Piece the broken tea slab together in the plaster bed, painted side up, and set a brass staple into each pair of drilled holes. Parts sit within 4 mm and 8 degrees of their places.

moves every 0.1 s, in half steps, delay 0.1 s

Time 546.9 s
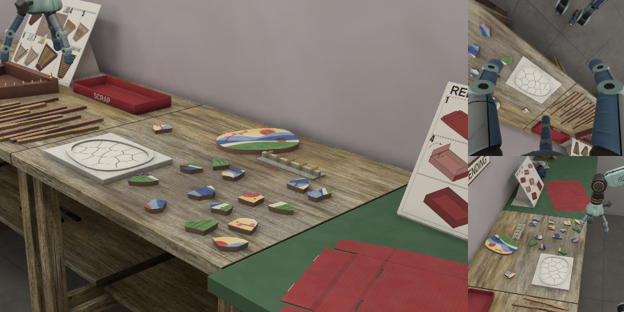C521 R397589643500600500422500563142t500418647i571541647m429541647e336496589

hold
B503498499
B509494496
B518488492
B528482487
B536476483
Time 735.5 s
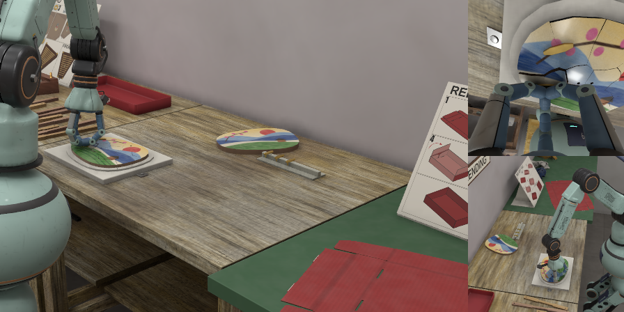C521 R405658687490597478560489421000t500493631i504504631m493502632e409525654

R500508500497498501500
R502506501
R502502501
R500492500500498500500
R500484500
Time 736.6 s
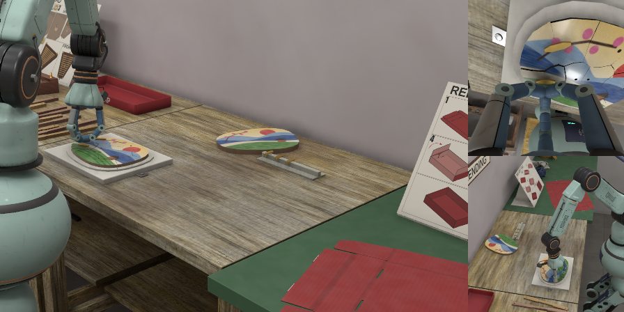C521 R405656687490597478561488422000t500492632i505503633m493502633e409523653

R520476496t500493501i504502498m498503497
R547478492500494500500t500483501i517509500m485510500
R576488487500488500500t500480502i520511500m481512500
R602494484500478500500t500483501i518510501m483510501
R618498483500470500500t500491501
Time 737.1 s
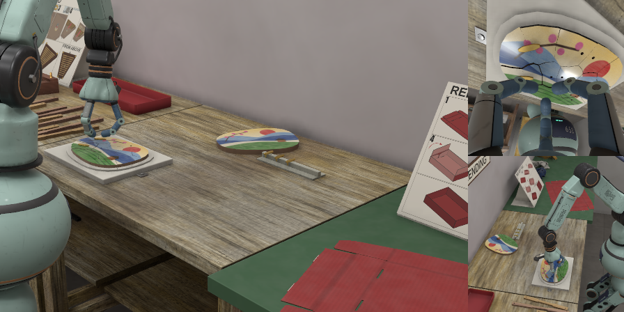C521 R418651685492597477567489426031t500475634i519511632m480511633e413521649

R623500483498468499500t500497500i504503500m497502500
R623502482498468499500i501501500m499501500
R625502483501468498500t500501499
R626500481501466498500
R624500480499466497500
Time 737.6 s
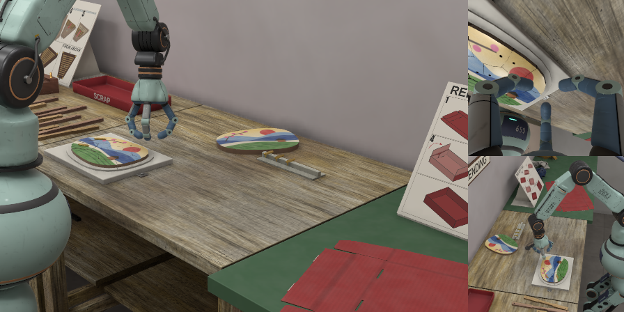C521 R452651680498597476586489449043t500470633i526515632m474515633e427524646

R623500482499466497500
R625502483501468498500
R625500483501468498500
R624500480501466498500
R623500482501466498500
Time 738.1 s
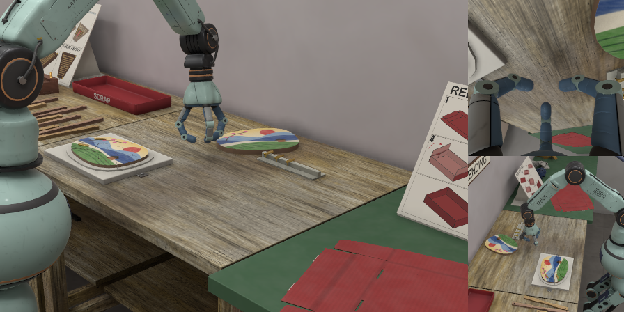C521 R484651675505597477596489475043t500470633i526515632m474515633e441530642

R625502483499466497500
R623502482499468497500
R626500481501468498500
R621502483501468498500
R606514484501472498500
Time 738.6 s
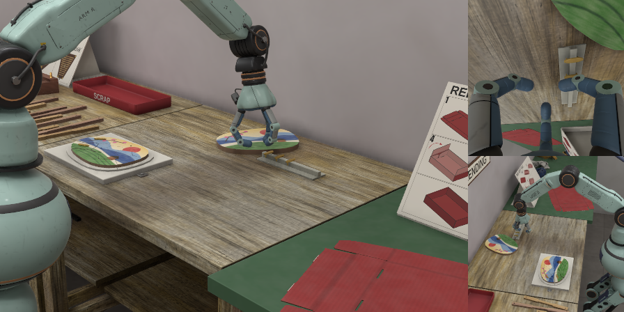C521 R522651669512597480599489509043t500470633i526515632m474515633e455541638

R587524488501478498500
R557528493501488498500
R532524498
R514514498501498498500
hold
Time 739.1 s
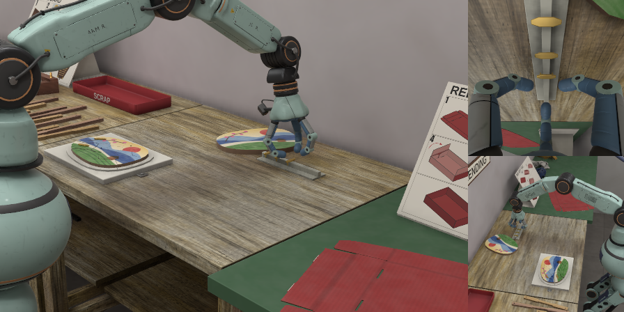C521 R539657666515597483597489523043t500470633i526515632m474515633e465555635

hold
R499500502
hold
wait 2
R499506502
R499510502498502499500
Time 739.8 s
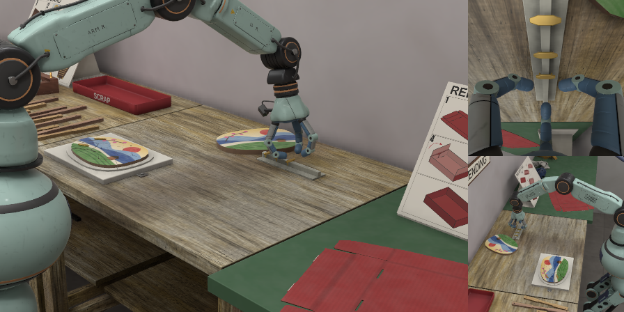C521 R539657667516597483597488523043t500470633i526515632m474515633e465556635

R499514502
R497516501
R500516500
R500512500
R500506500
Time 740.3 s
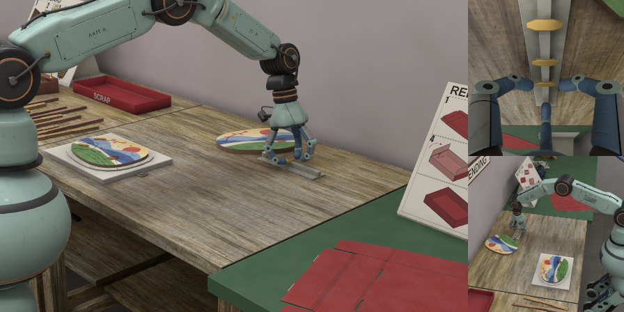C521 R539661667516597482597488522043t500470633i526515632m474515633e465558636

R500502500
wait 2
Rt500506499i496498500m504498500
hold
Rt500505500i496498500m504498500
Rt500499500i500499500m501500500
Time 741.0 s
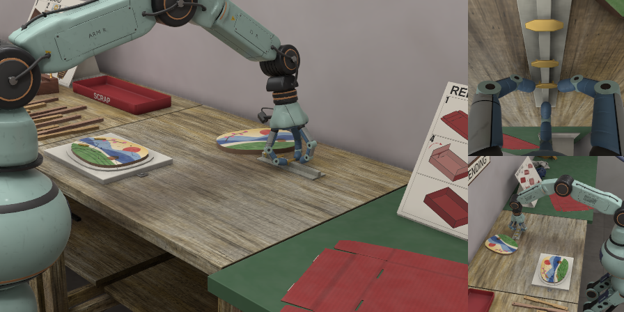C521 R539662667516597482597488522037t500474632i524514632m477514633e466559636

Rt500500499i497497498m502499498
Rm502498498
Rt500503498i496497498m503498498
Rt500503499
Ri498498499
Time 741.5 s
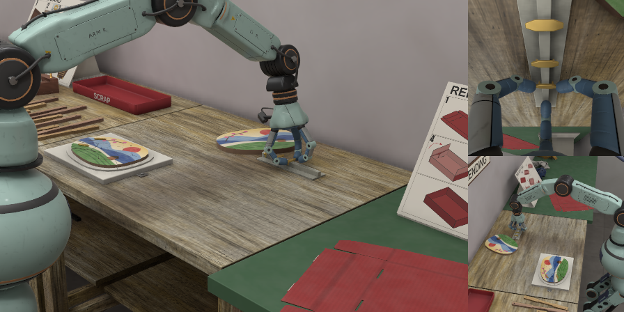C521 R539662667516597482597488522034t500474632i522513632m480512631e466559636

R500494500
R500484500t500503499i498497499
R500474500m501499500
R494466499
R470460503500508500500
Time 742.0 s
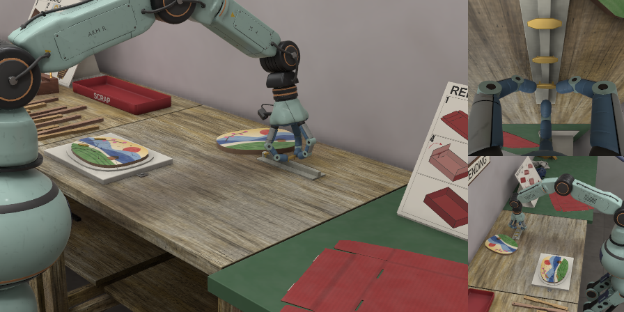C521 R539658667516597482597488522032t500475632i521513632m481511630e465557636

R440456508500516500500
R406472513500524500500
R382490517500532500500
R373500517499536502500
R371500516499538502500
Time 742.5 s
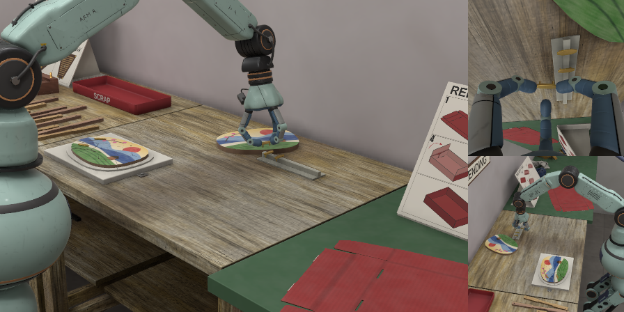C521 R520651669513597480599487505031t500475632i521513632m482510630e455541637

R371500516499536502500
R371500516501536503500
R368500517501538503500
R370500517499538502500
R370500517499536502500
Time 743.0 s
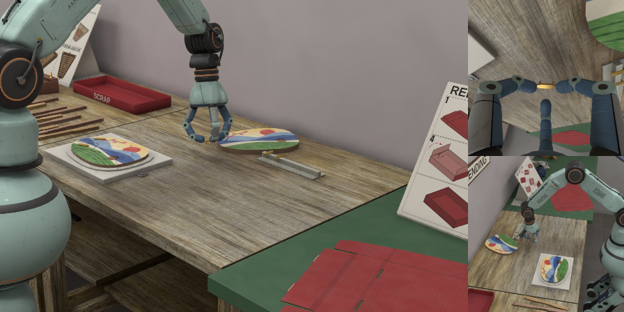C521 R488650673506597477596488474031t500475632i521513632m482510630e441529641

R370502517501536503500t500503499i497496499
R370500517501536503500
R371500516499536502500
R369500515499538502500
R374502515501536503500
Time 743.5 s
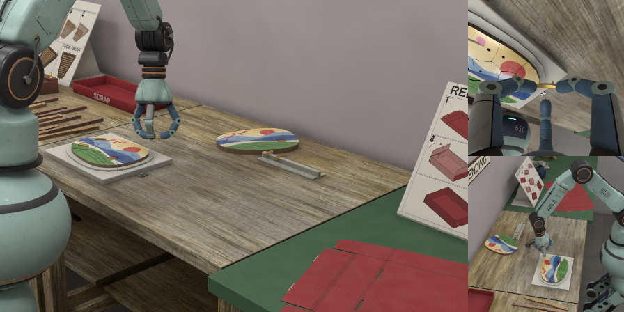C521 R448650678497597476580487441031t500476632i521513632m482510630e427522644

R390512514502530501500
R409522512501526503500
R436524511501516503500
R463522506
R483514503499502502500
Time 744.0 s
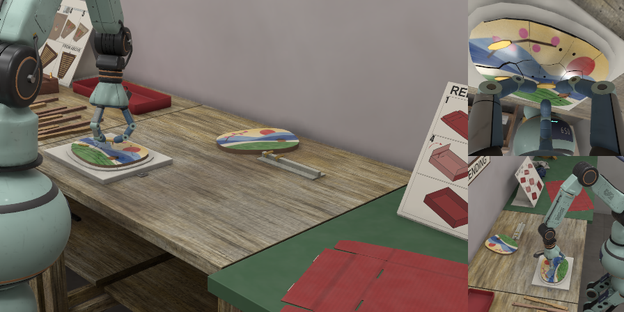C521 R422653681491597477563488423031t500476632i521513632m482510630e417521648

hold
hold
R501500498502500501500i498495499
hold
hold
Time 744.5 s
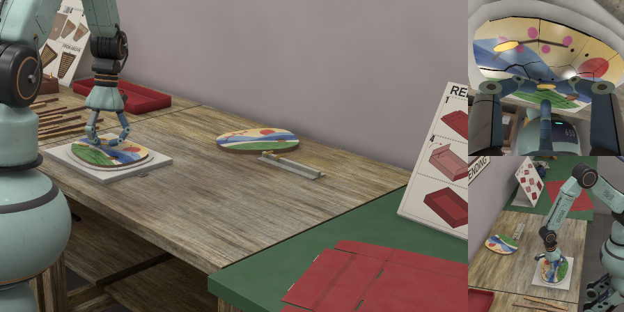C521 R419656681490597478562488422031t500476632i521513633m482510630e416522650

hold
R501500503
R503500504500498500500i496496497m501500500
R501502503
R499504502
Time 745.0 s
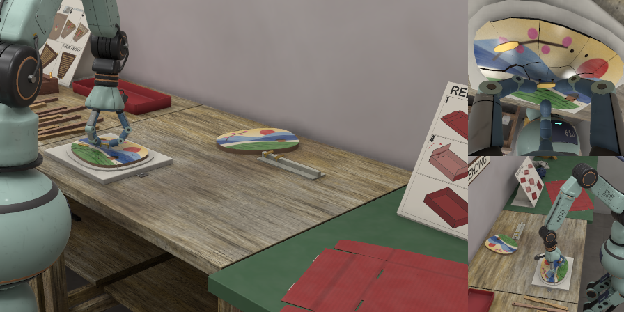C521 R419656682490597478562489422031t500476632i522512633m482510630e416522650

R500508500504500500500
R501510498512498499500
R500508496513498497500
R500500500500500500500
Rt500504499i499496500
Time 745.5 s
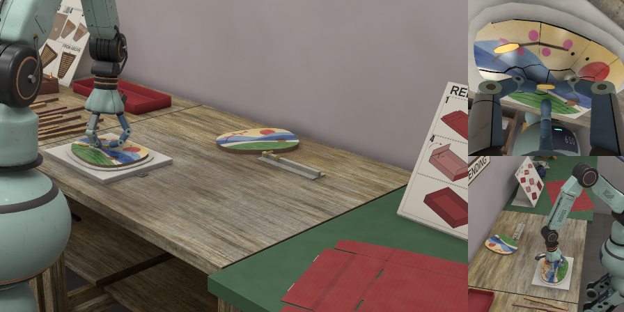C521 R419657682491598484563493422030t500475632i520512631m483510630e416521649

R501500503497500501500
hold
hold
hold
hold
R498502499498500499500t500502499i499498500
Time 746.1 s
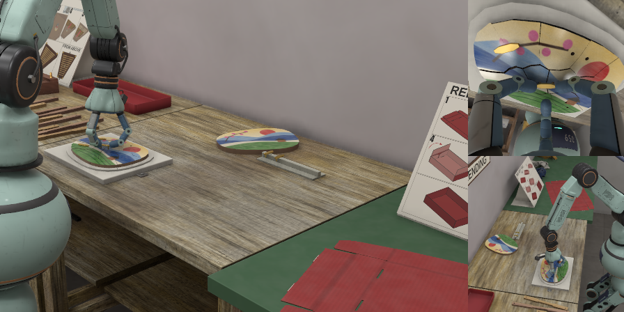C521 R419657682491598482563491423030t500476633i521513632m483510630e416522649

Rt500499500i501500500
Rt500497500i502501500m498501500
Rt500495500i504502500m496502500
hold
Rm496502500
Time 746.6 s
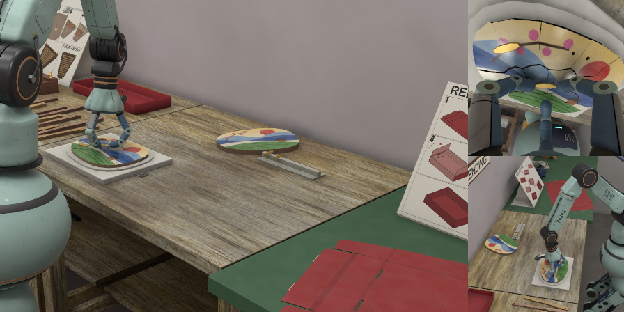C521 R419657682491598481563490423034t500473633i522514632m481511630e416522649

Ri501500500m497502501
Rm497502502
R500492500t500501500
R500480500
R501480498m499501501
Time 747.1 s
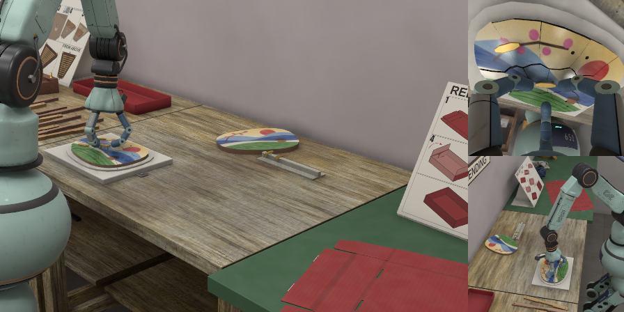C521 R419656682491598481563490423041t500471633i525515632m476514632e416522649

R500488500
hold
Rm499500500
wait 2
R500502500t500506500i496498501m504497500
R502502501
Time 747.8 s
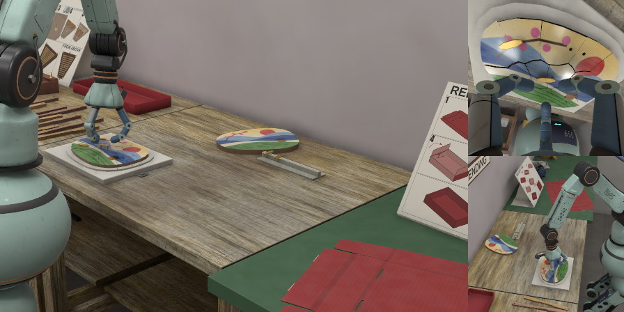C521 R419654682491598481563490423041t500471633i525515632m475514633e416520648

R502502501497500501500i496498500m504498500
Rt500503500i495497500m505498500
R500502500t500503500m505498500
R500502500i496497500m504498500
R502502501t500503500i496497500m504497500
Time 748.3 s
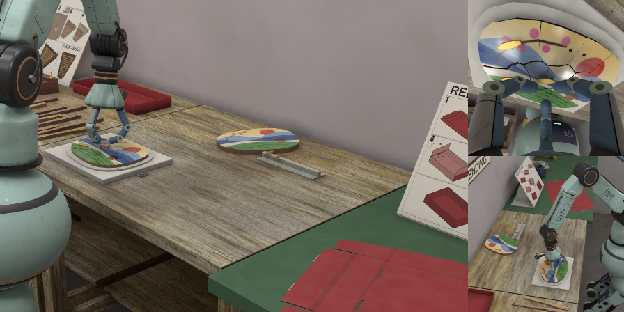C521 R419654682491597480563490423027t500478633i519511633m481511633e416521648

R501502503498502499500t500503500i495497500m504497500
Rt500504500i495497500m504497500
R500502500t500504500i495497500m505498500
R500502500499500502500t500504500i495497500m505498500
R500502500t500505500i495497500m505498500
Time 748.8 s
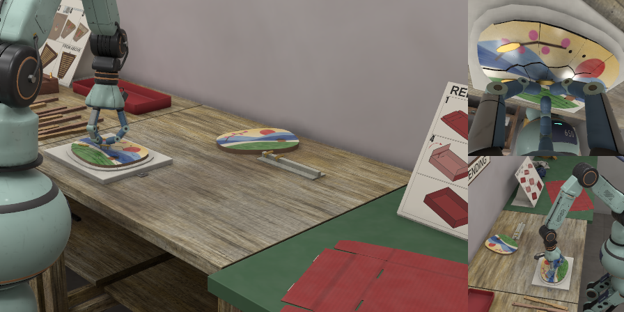C521 R419655682491597479562489422015t500483633i513507633m487507633e416521649

R500502500t500505500i495497500m505497500
R500502500498500499500t500505500i495497500m505497500
R500502500t500505500i495497500m505497500
R500504500t500505499i496498499
R502508501t500506499
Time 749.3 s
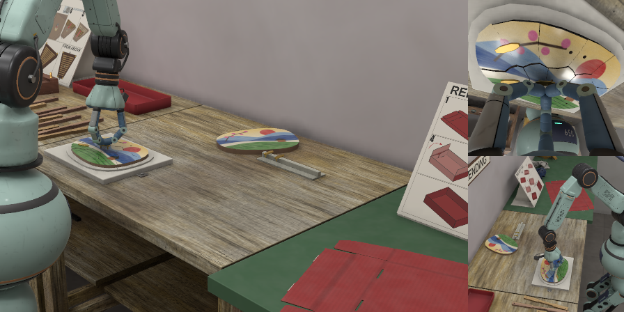C521 R419655682491597478562488422001t500490633i507503634m493504634e416522650

R502512501t500503497i495497496m505497496
R500518500t500504497i494496496m507496495
R500522500t500506495i491494493m510494492
R500522500t500508495i489494493m512494491
R498522499
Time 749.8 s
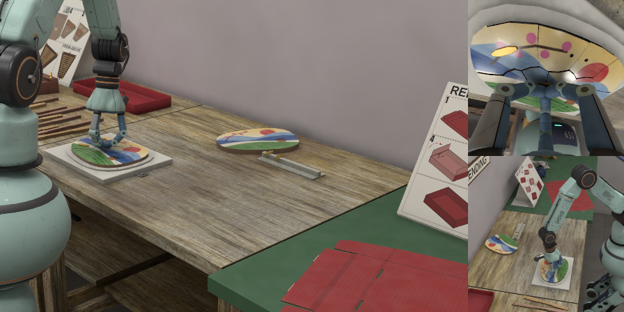C521 R420658682491597478562488422000t500493632i505503632m493503633e417524651

R498520499t500507496
hold
R498514499
R500510500497502501500
R500508500
R500504500
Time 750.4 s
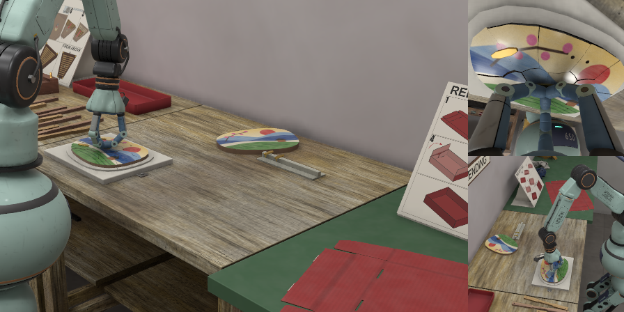C521 R420658683491597478562489422000t500493632i505503632m494503633e417524651

R500494500
R500486500
R500486500
hold
R500498500
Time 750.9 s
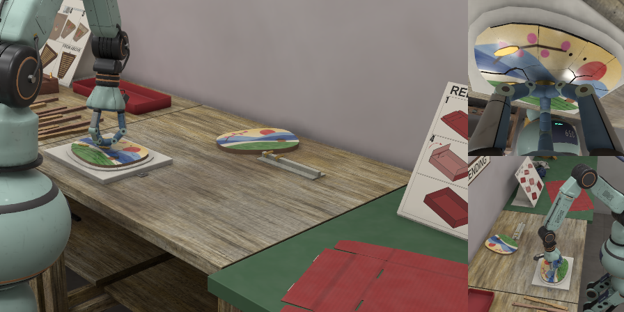C521 R420656683490597478561488422000t500493633i505503633m494502633e416523650

hold
hold
hold
R507488499t500505496i492496494m509496493
R521476497500498500500t500493500i504502498m497503497
R552478495500492500500t500483500i518509500m484510499
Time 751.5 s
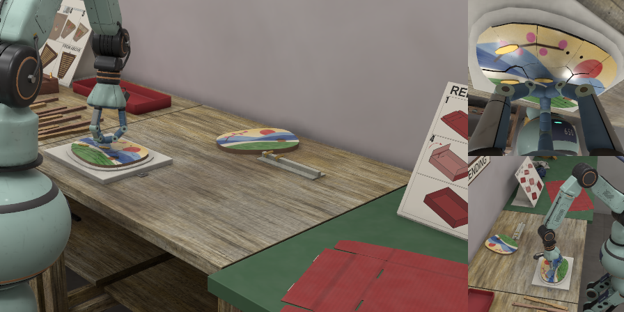C521 R420655682490597478561488422000t500493633i505503633m494502633e416522649

R583488495500482500500t500480501i520511500m481512499
R609496492500470500500t500483501i518510501m483510501
R625498491500462500500t500491502
R631500490500460500500t500496501
R631502490499460497500t500499499i501501500
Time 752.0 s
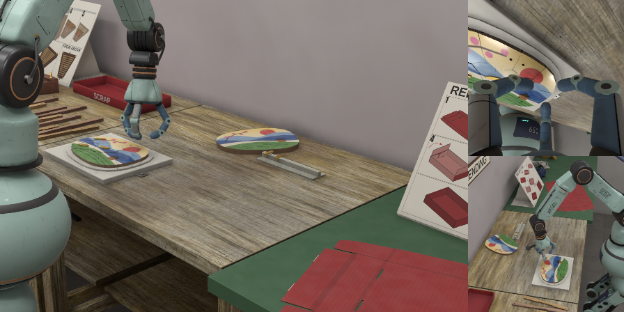C521 R448651680495597476579489439043t500470634i526514632m474514632e426523646

R631500490499460497500t500501498m501500500
R632500491501458498500m501500500
R634500492501458498500
R632502491499458497500
R632502491499458497500
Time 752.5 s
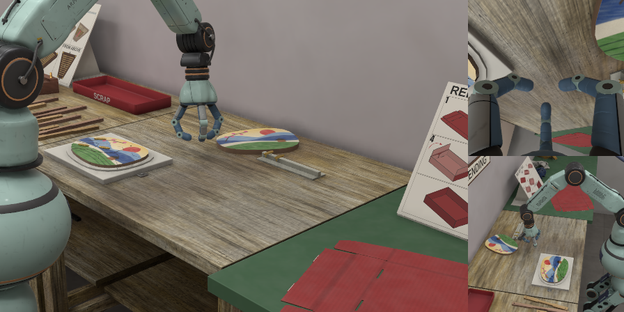C521 R484651677504597477596489473044t500470633i526515632m474515632e440530643

R632500491501458498500
R633500489501458498500
R631504490501460498500
R614514492501464498500
R595522494501470498500
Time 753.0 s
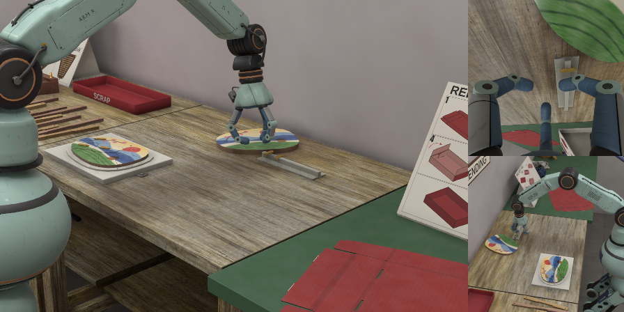C521 R520652674513597480599489511044t500470632i526515632m474515632e454543640

R563526496501482498500
R537526498501492498500
R515516501
R504506502
hold
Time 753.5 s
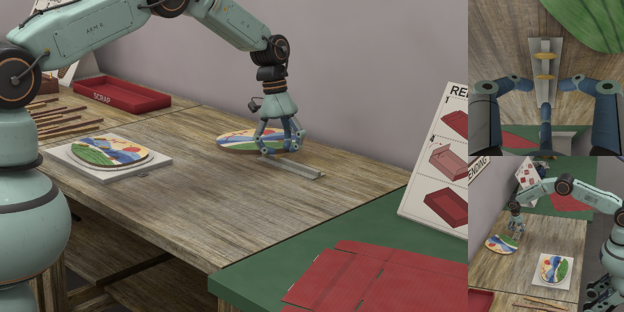C521 R533657674515597482597489523044t500470632i526515632m474515632e462555639

hold
hold
R500504500
R498510499
R498514499499500497500
R500516500
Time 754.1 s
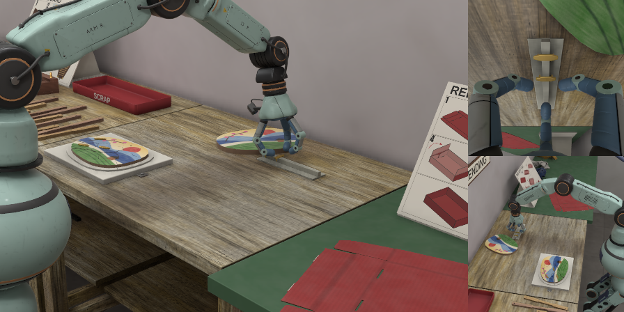C521 R533658673515597483597489522044t500470632i526515632m474515632e462555639

R500516500
R500512500
R500508500
hold
R500500500
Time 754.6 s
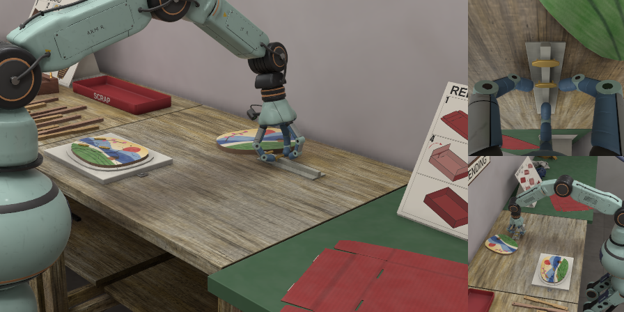C521 R533662673517597482597488523044t500470632i526515632m474515632e462557640

hold
Rt500506500i496498500m504498500
hold
Ri496498500m504498500
Rt500499500i499500500m500499500
Rt500500499i497498498m502499499
Rt500501499
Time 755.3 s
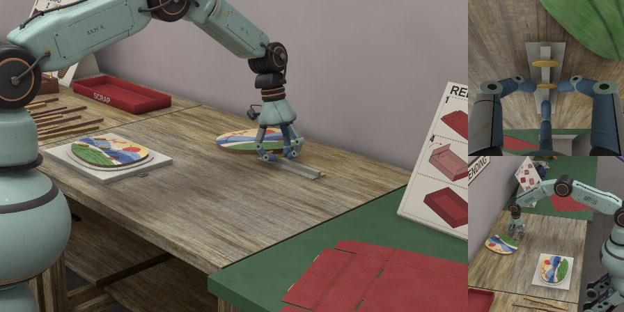C521 R533662674517597482597488523036t500475633i523514633m478513632e462557640

Rt500503499m503498499
Ri498497499
Rm502499499
R500494500t500503499i497497499
R500486500
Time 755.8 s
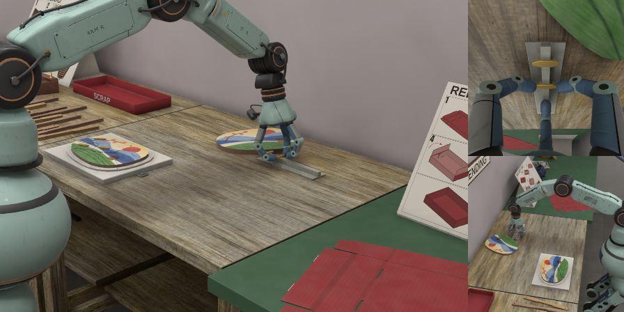C521 R533662674517597482597488523032t500475632i522513632m481511631e462557640

R500476500m501499500
R496470500500498500500
R478460504500488500500
R452454511500476500500
R418468517500458500500
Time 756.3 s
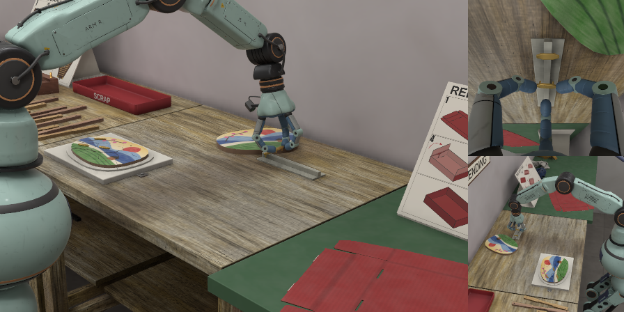C521 R531655674517597483596488526031t500476633i521513632m482510631e460551639

R391490521499444502500
R379498522499438502500i498496499
R381498523499438502500
R381500523499438502500
R381502523499438502500
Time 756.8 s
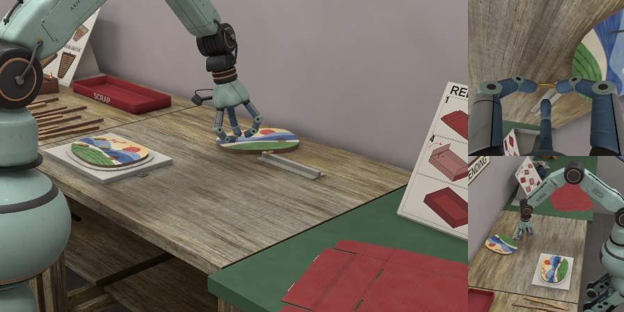C521 R502650680524597493571487570031t500476633i522513632m482510631e444530639

R381500523499438502500
R378500524499438502500
R381500523499440502500
R381500523501438503500
R381500523501438503500
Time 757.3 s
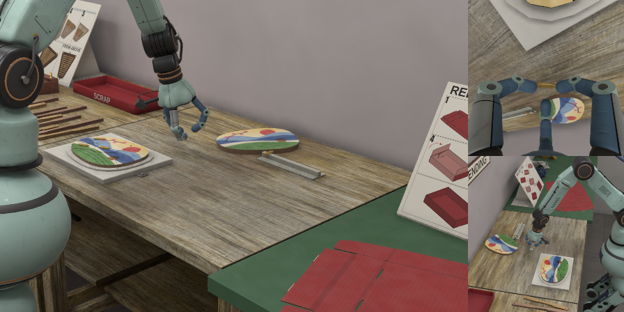C521 R469650687524597507519488597031t500476633i522513632m482510631e429519639

R385504520499440502500
R399514518499448502500
R420524516499460502500
R447526511499476502500
R468522506502488501500
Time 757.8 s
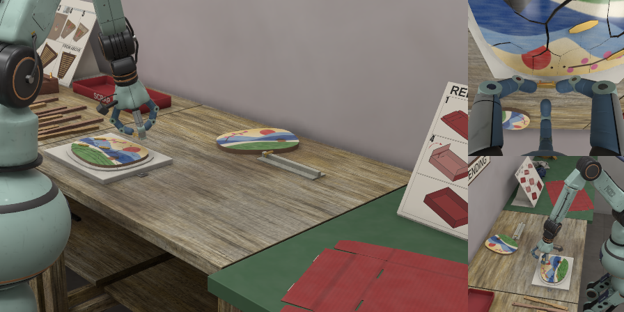C521 R442652692517597517472488595031t500476633i522513632m482510631e419516642

R486514502
hold
hold
hold
hold
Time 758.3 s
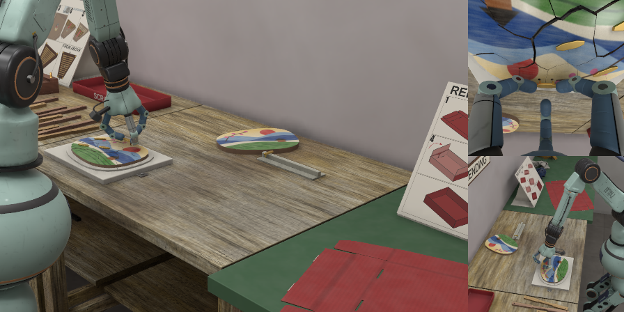C521 R436656694515597519464488592031t500476633i522513632m482510631e418518644

hold
R503502499
R503504499
R501504498
R498504499498500499500
R498504499497502496500
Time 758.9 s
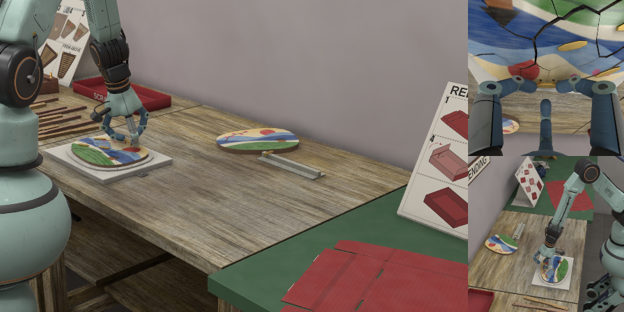C521 R437657693515597519464488593031t500476633i522513632m482510631e418518644

R499504502498502495500
R499506502498502495500
R500506500498504495500
hold
R500500500500498500500
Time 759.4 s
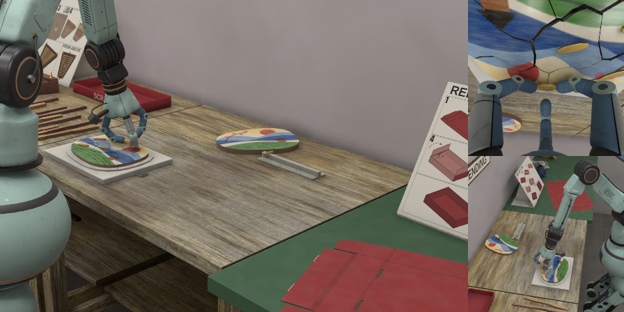C521 R437658693520597516466491594031t500476632i522513632m482510631e417519646

hold
hold
hold
hold
hold
Rt500502499i499497500
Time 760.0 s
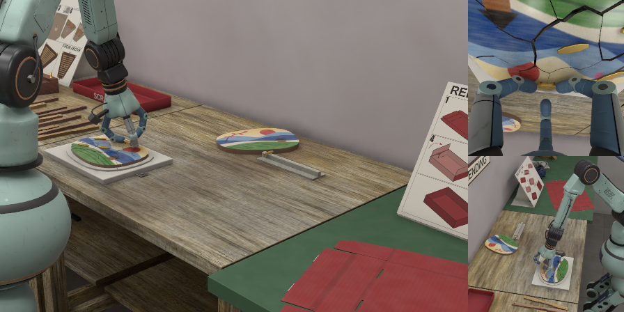C521 R437658693520597516465491593031t500476632i522513632m482510631e417519646

Rt500501500i500499500
Rt500499500i501501500m499501500
Rt500496500i503502500m497502500
Rt500496500m496502500
R501500503500502500500
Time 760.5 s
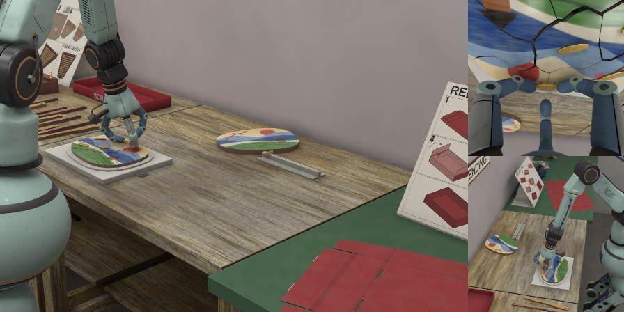C521 R437658693520597516465491593034t500474632i523514632m481511631e417519646

Ri500499500m497502501
R500500500i500499500m497502501
R500498500
R500486500m498501501
R500478500
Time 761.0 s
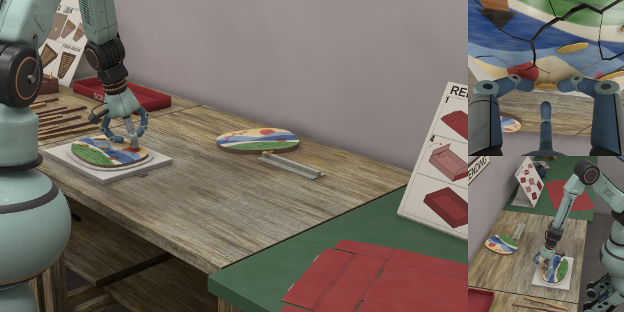C521 R437657693520597516466491594040t500471632i524514632m476513632e417519646

R498484499
hold
hold
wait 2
Rt500506500i496498500m504498500
R501500498501498503500
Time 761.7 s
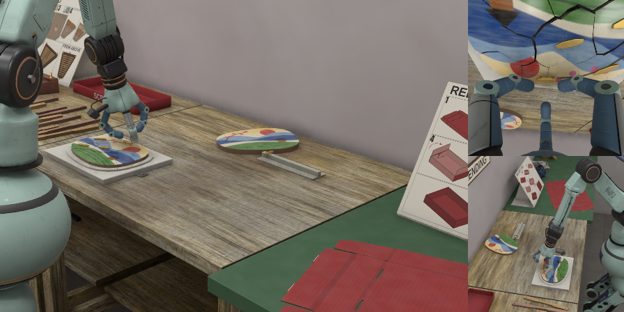C521 R436654693520597516466491594041t500471632i524514632m476514632e416517644

R501502498i496498500m504498500
Rt500503500i496497500m504498500
Ri496497500m504498500
R498500499502498501500t500502500m504498500
R498502499501498503500t500503500i496498500m504498500
